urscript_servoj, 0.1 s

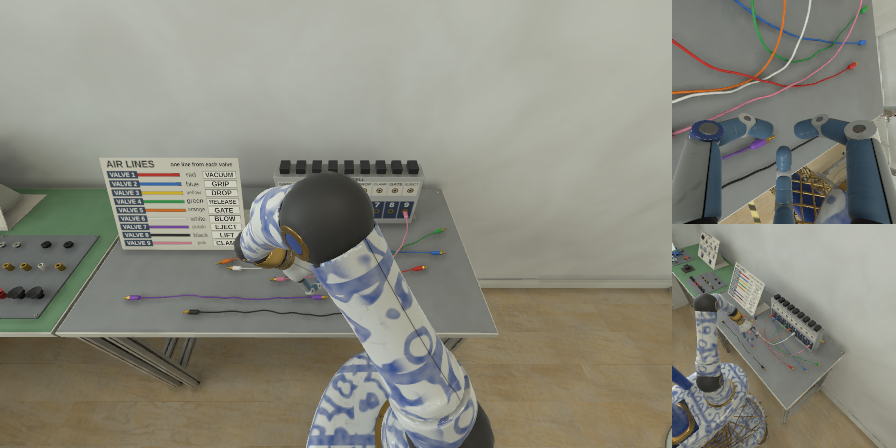R joints -46 34 0 110 139 -58 27, 428 189 945, 26 -52 -81, -69 -69 22, 27, tips 0 -22 133, 18 10 133, -19 11 132. Torso joints 571. Base. Head 0 48. Camera 19 151 1594, 67 0 -74, 0 -100 0
servoj([-0.8115, 0.5997, 0.0053, 1.9119, 2.4285, -1.0064, 0.4648])
rq_move(207)
set_thumb([0.000, -0.022, 0.133])
set_index([0.018, 0.010, 0.133])
set_middle([-0.019, 0.011, 0.132])
set_torso([0.571])
set_base([0.000, 0.000, 0.0000])
set_head([-0.0008, 0.8368])

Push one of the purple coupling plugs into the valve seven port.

servoj([-0.8240, 0.7199, 0.0564, 1.7067, 2.6234, -1.1801, 0.5316])
set_middle([-0.019, 0.011, 0.133])
set_head([-0.0025, 0.8366])
